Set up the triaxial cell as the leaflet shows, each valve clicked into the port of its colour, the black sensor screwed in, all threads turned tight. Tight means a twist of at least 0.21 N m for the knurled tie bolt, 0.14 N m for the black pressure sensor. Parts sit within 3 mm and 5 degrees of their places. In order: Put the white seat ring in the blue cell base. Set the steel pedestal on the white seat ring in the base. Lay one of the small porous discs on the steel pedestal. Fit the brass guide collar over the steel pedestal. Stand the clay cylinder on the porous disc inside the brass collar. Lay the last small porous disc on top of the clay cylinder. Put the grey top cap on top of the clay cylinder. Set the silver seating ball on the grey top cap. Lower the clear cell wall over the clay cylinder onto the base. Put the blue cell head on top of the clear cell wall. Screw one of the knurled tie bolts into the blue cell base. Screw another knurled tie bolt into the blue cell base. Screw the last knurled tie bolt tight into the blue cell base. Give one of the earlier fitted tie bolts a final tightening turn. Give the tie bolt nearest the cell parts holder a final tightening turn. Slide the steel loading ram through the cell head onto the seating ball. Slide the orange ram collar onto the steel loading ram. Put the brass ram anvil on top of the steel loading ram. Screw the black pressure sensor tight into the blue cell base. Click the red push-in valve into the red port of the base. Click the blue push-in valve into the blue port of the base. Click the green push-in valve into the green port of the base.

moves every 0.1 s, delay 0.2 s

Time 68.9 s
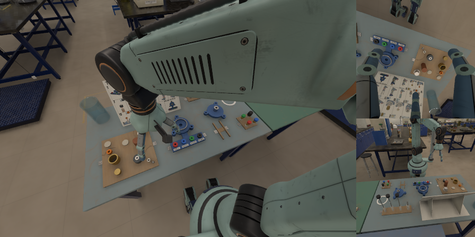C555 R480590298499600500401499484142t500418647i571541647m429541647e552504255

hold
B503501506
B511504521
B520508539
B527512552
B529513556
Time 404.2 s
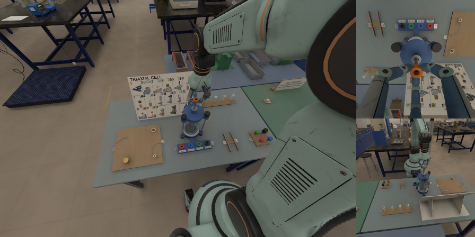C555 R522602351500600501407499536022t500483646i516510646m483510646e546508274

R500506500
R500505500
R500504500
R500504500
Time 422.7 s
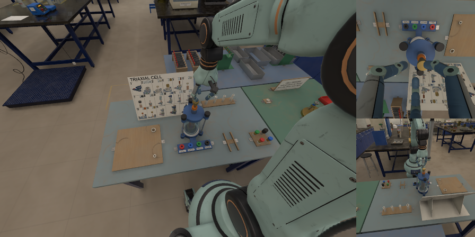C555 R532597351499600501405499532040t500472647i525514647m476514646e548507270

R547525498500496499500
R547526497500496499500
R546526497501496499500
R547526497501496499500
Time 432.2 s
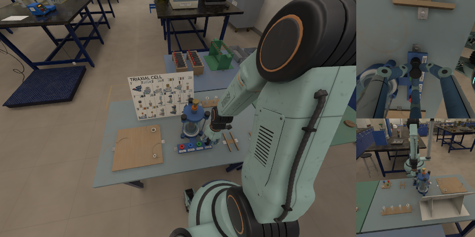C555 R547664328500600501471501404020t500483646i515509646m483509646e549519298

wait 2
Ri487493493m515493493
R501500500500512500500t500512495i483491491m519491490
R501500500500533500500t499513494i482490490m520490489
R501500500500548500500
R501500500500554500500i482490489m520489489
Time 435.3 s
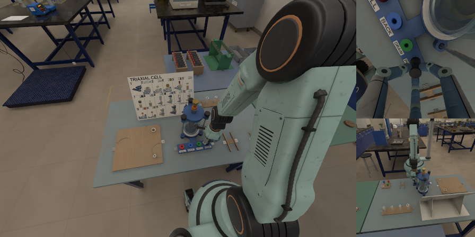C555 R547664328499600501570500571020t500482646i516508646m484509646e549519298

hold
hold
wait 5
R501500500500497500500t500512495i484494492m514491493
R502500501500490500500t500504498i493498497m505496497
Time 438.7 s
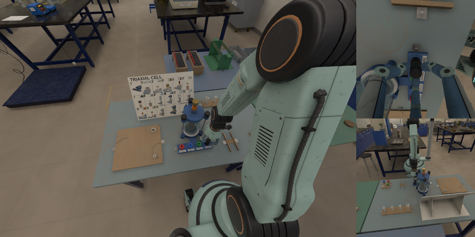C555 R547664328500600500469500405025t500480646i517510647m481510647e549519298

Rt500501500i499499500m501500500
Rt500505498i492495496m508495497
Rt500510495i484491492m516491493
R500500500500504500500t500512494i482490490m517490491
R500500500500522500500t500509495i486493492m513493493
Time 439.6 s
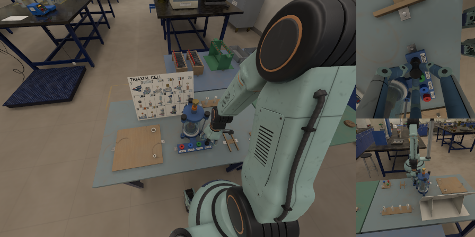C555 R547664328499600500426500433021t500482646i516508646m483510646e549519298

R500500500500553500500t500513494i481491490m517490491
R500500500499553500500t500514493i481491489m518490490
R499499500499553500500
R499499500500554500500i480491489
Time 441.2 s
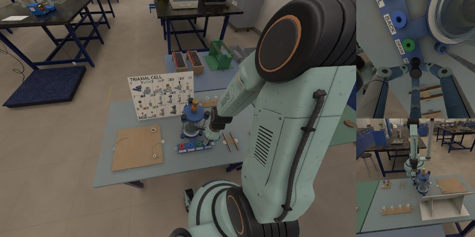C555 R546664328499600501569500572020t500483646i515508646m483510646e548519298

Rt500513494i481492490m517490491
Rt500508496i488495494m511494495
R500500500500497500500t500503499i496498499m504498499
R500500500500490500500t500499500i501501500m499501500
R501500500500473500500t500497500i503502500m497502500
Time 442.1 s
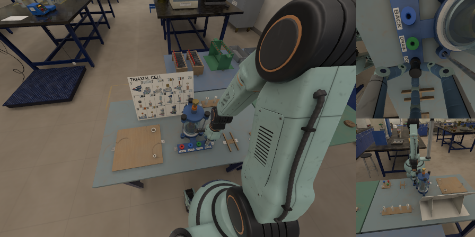C555 R547664328499600501529499596028t500479646i518510646m480511647e548519298

R500500500500448500500t500498500i502501500
R500500500500447500500i502501500m499500500
R500500500500448500500i501501500
R500500500500448500500
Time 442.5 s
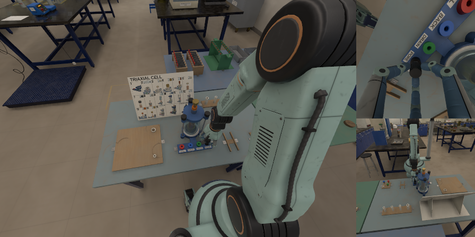C555 R547664328499600501452499588030t500477646i520511647m480512647e548519298

R500500500500447500500
R500500500500448500500
R500500500501448500500
R500500500501447501500m501500500
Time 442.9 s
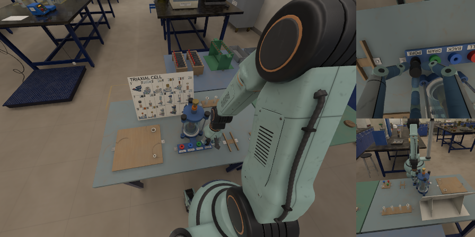C555 R547664328500600500404500528032t500476646i521512647m479512647e548519298

R500500500500447500500
R500500500500448500500
R500500500500448500500
R500500500500447500500
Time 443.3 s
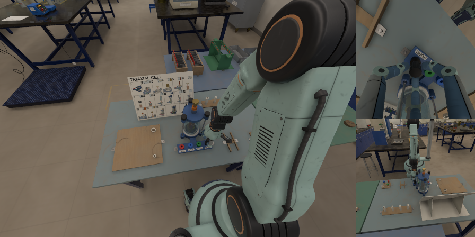C555 R546664328499600501413500451032t500476646i521512647m479512647e548519298

R500500500500451500500
R500500500501470500500
R500500500501489500500
R500500500500498500500
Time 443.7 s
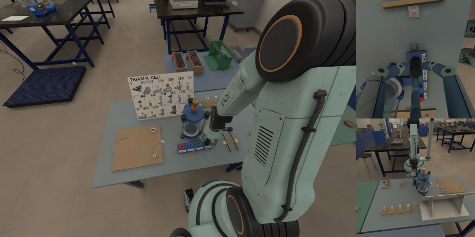C555 R546664328499600500468500405031t500476646i521512647m480512647e548519298

hold
Rt500505500i496498500m504498500
hold
Rt500505500i496498500m504497500
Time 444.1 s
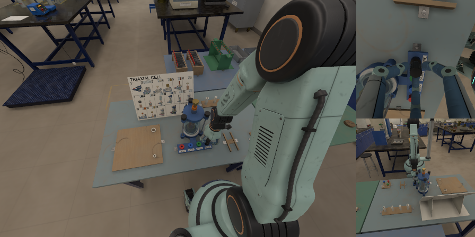C555 R546664328499600501472501404031t500477646i521512647m480512647e548519298

Rt500505500i495498500m504497500
Rt500499500i499500500m502499500
Rt500505497i492496496m507496496
Rt500511495i485491492m514492492
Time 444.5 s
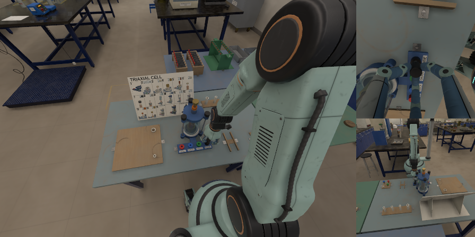C555 R546664328500600501472501404021t500482646i517509647m484509646e548519298

Rt500516492i481489488m519489488
R500500500500504500500t500515493m518490489
R500499500500522500500
R500499500500542500500
R500499499500552500500
R500499499500554500500
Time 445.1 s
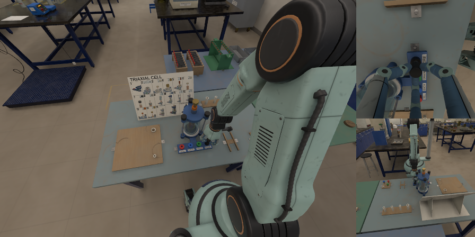C555 R547664328499600501443500418020t500482646i516509646m485509646e548519298

R500500500499554500500
R500499500499553500500
R500499499500553500500
R500500499500553500500
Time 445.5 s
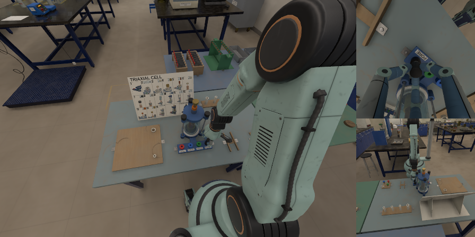C555 R547664328500600501401500485020t500482646i516509646m485509646e548519298

R500499500500554500500
R500499500499554500500
R500500500500553500500
R500499500500554500500
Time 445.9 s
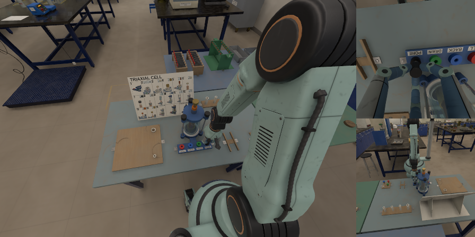C555 R547664328500600501420499560020t500482646i516509646m485509646e548519298

R500499500500554500500
R500500500500554500500
R499499500500554500500
R499499500500554501500
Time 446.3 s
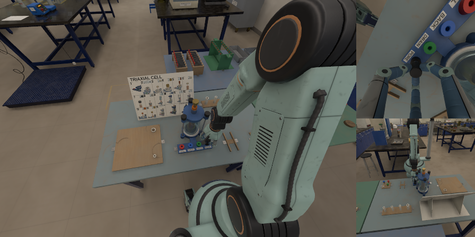C555 R547664328500600501489499599020t500482646i516509646m485509646e548519298

R500500500500553501500
R500500500500549500500
R500499500500531500500
R500499500500511500500
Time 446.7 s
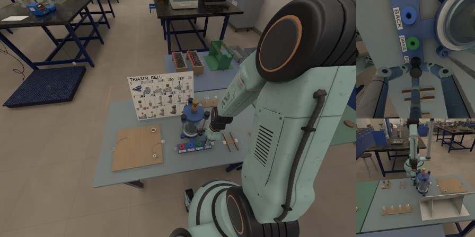C555 R547664328499600501562500578020t500482646i516509646m485509646e548519298

hold
R500499500500500500500
hold
hold
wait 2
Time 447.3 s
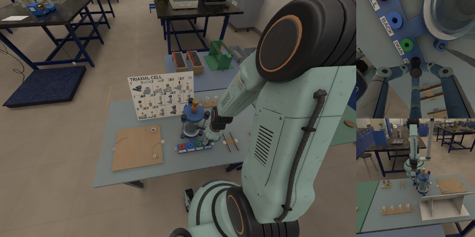C555 R547664328499600501570500572020t500482646i516509646m485509646e548519298

hold
R500499500500497500500t500507497i490495496m509495496
R500499500500490500500t500501500i499500500m501500500
R500499500500471500500t500498500i502501500m498501500
R500499500500452500500t500496500i504501500m497502500
R500500501500443500500
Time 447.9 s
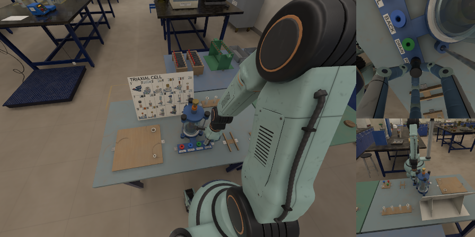C555 R547664328499600501553500585024t500481647i518510647m483509647e548519298

R500500501501441500500
R500500500501440500500t500499500i501501500m499501500
R500500499500442500500t500499500m499501500
R500500500500441500500t500499500m499501500
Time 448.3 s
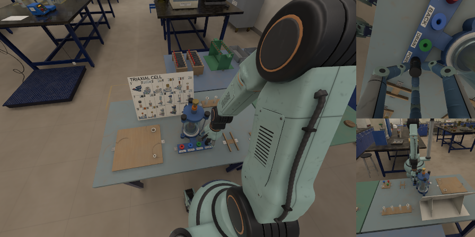C555 R547664328499600501469499595029t500478646i521511647m481511646e548519298

R500500500500441500500t500499500m499501500
R500500500500441500500
R500500500501441500500
R500500500501441500500
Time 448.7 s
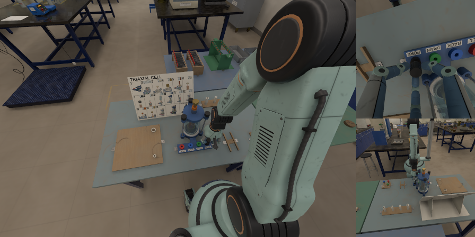C555 R547664328499600501407499536031t500477646i521511647m480512646e548519298

R500500500500442500500
R500500500500441500500
R501500500500440500500
R501500500501441500500
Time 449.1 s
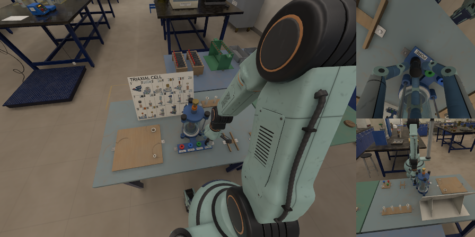C555 R547664328499600501413500450031t500476646i521511647m480512646e548519298

R500500500501446500500
R500500500500466500500
R500500500500487500500
hold
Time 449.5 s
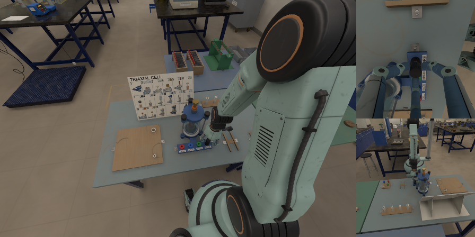C555 R547664328499600501469500405031t500476646i521511647m480512646e549519298

hold
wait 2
R500501500
hold
hold
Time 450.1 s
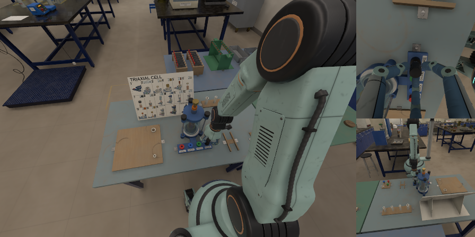C555 R547664328499600501471501404031t500476646i521511647m480512646e549519298

hold
Rt500505500i495498500m504498500
hold
Rt500505500i495498500m504498500
Rt500505500i495497500m502499500
Rt500503499i496497498m504497498
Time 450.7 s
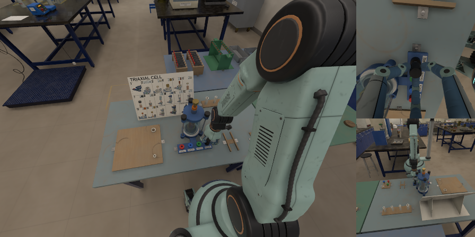C555 R547664328499600501471501404024t500481647i517510647m482511647e549519298

Rt500508496i489493494m511493494
Rt500510494i486492491m514491492
Ri487493493m514492493
R500500500500512500500
R500500500500534500500m513493494
R499499500500548500500
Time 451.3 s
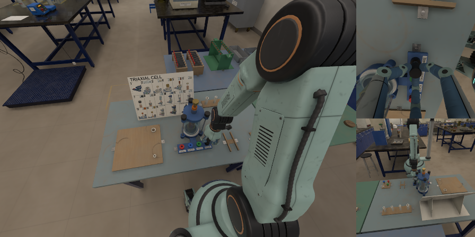C555 R547664328499600501469501405021t500482646i515509646m483510646e549519298

R499499500499552500500t500510496i486493493m513492493
R500500499499553500500t500512495i484492491m515491492
R500500499500554500500t500514494i482491490m516490491
R499500500500555500500t500514493i481491489m517489490
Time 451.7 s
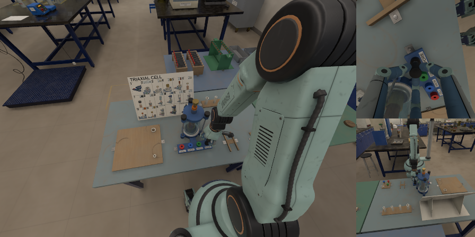C555 R547664328499600501415500448021t500482646i516508646m484510646e548519298

R499500500499554500500
R499500500499553500500
R499500500500553500500
R499499500500553500500
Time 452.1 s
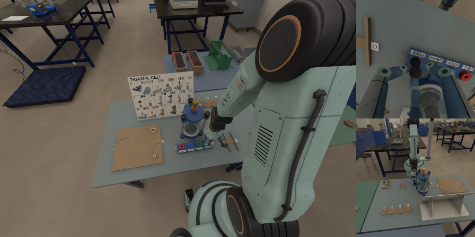C555 R546664328499600501404499527020t500482646i515509646m484509646e548519298

R499500500500553500500
R499500500499554500500
R499499500499554500500
R499500500500554500500
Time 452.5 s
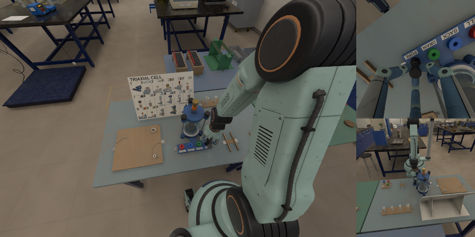C555 R546664328500600501452499588020t500482646i515509646m484509646e548519298

R499500500500554500500
R500500500500553500500
R500500500500554500500
R500499500500542500500
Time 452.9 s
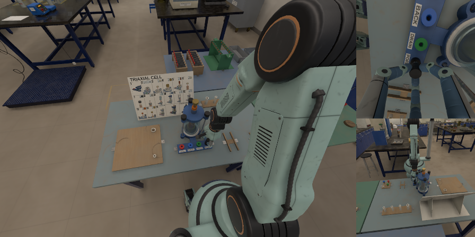C555 R546664328500600501531499595020t500482646i515509646m483509646e548520298

R500500500500520500500
hold
hold
R500500500500497501500t500510495i487492493m514492493
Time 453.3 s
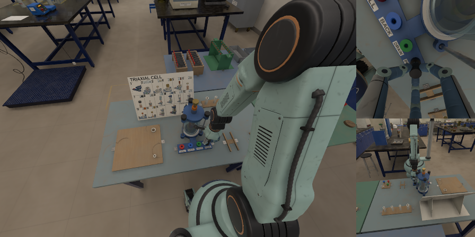C555 R546664328500600501572499570020t500482646i515509646m484509646e548520298

R500499500500491501500t500504499i495497498m505497498
R500499500500473500500t500499500i501501500m499501500
R500500499500455500500t500497500i503502500m498502500
R500500499500449500500t500497500m498502500
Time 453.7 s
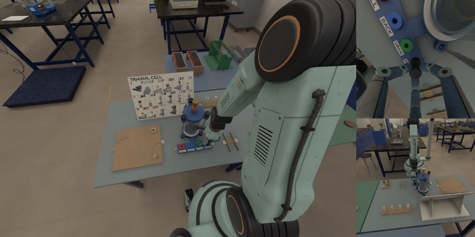C555 R546664328499600501563500578022t500481646i516509646m483509646e548519298

R501500500500447500500t500498500
R501500500500446500500i501500500
R500500500500447500500t500499500i502501500
R500500500500446500500t500498500i502501500m499501500
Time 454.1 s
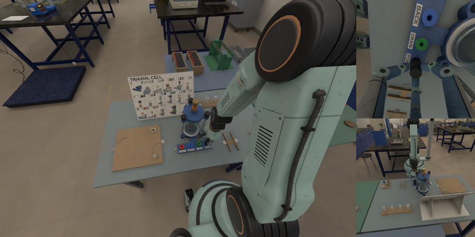C555 R547664328499600501491499600028t500478646i518511646m480511646e548519298

R500500500500447500500
R500500500500446500500i501500500
R500500500500447500500
R500500500500446500500
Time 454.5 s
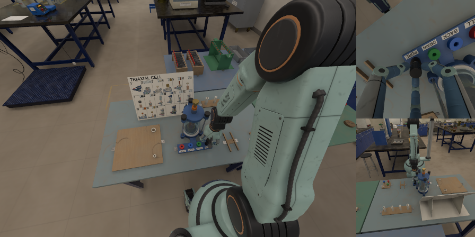C555 R547664328500600500422499562031t500477646i520512646m480512646e548519298

R500500500500446500500
R500500500500447500500
R500500500500447500500
R500500500501446500500
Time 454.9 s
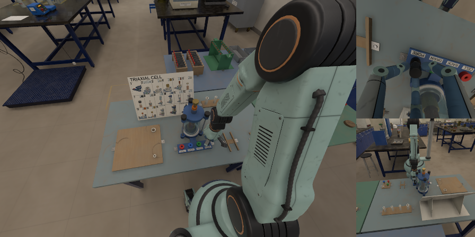C555 R547664328500600500401500487031t500476646i520512646m479512646e548519298

R500500500501447501500
R500500500500446500500
R500500500500450500500
R500500500500469500500
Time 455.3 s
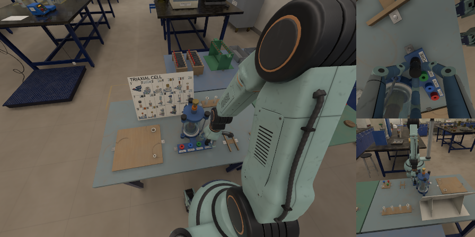C555 R547664328499600501441501419031t500476646i520512646m479512646e548519298

R500500500500489500500
hold
hold
Rt500504500i496498500m504498500
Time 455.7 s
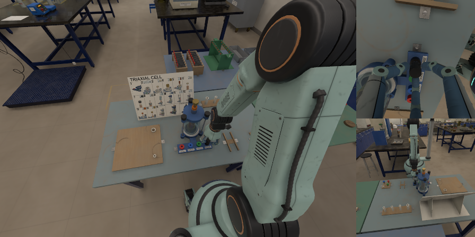C555 R547664328500600501476501403031t500476646i520512646m479512646e548519298

hold
Rt500504500i496498500m504498500
Rt500504500i496498500m504498500
Rt500499500i501500500m504497500
Rt500506497i492495496m508495496
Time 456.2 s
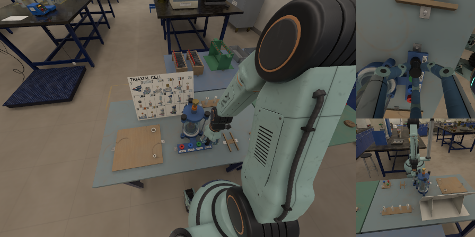C555 R547664328500600501475501403023t500480647i517510647m483510647e548519298

Rt500519490i476486484m523487484
Rt500525486i470483478m529484478
R501500500500503500500i472483480m527484480
R501500500500522500500t500523487
R500499500500543500500t500524486i471482478m529483478
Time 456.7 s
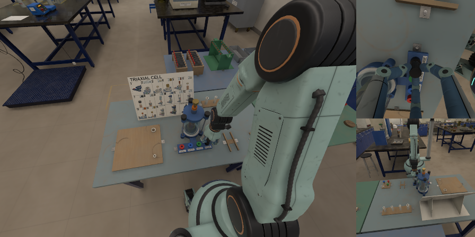C555 R547664328500600501474501404019t500482645i515509646m485509646e548520298

R500499500500552500500t500527484i468480474m532481474
R501500500500554500500t500529481i465479469m535480469
R501500500499554500500t500531480i463478467m536479467
R500499500499554500500t500530480
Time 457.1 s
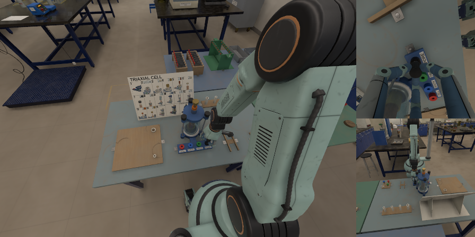C555 R547664328500600501417500444019t500483645i515509646m486509646e548520298

R500499500500554500500
R501499500500554500500
R501499500500554500500
R500499500499554500500
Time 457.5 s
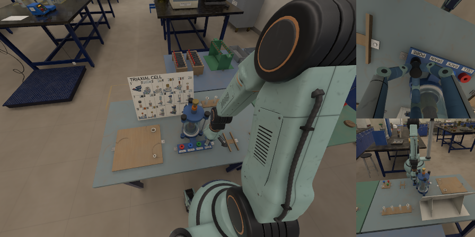C555 R547664328500600501403499522019t500483645i515509646m486509645e548520299

R500499500499554500500
R501499500500554500500
R500499500500554500500
R500499500500554500500
